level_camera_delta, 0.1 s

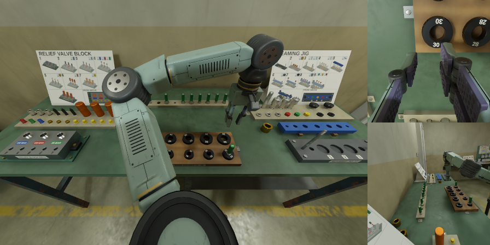R 198 346 346, 0 100 -1, -100 0 1, 30. Base. Head 0 46. Camera 475, 0 72 69, 100 0 0

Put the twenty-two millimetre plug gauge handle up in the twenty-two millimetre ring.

R511504558501500500500
